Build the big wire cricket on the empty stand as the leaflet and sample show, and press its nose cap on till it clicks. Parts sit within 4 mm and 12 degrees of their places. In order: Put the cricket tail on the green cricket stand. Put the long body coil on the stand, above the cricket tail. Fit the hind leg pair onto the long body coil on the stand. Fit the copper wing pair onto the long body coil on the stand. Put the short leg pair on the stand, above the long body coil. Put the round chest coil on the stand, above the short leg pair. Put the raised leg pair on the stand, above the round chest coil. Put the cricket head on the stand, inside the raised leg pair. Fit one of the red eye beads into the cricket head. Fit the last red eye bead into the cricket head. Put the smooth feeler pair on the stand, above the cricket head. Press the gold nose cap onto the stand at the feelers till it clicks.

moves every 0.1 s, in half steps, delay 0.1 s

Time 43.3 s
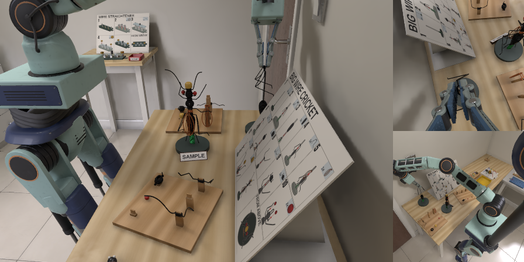C529 R550562462492589454402500517008e480487452

R500510500
R500512500
R500514500
R498512501
R500508500
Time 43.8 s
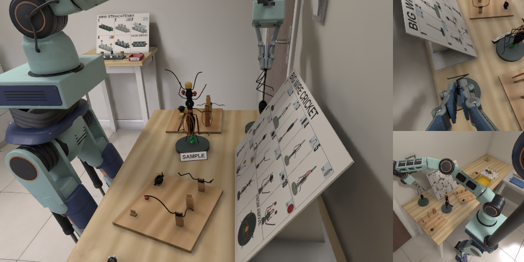C529 R550564462492588454402500517008e480488452

hold
hold
hold
R500512500
R500524500
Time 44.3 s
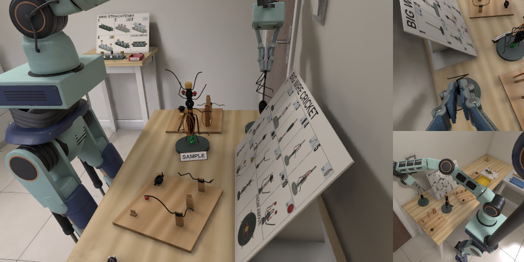C529 R550565462492589454402500517008e480489452

R500542500
R498552501
R498560501
R500560500
R500558500
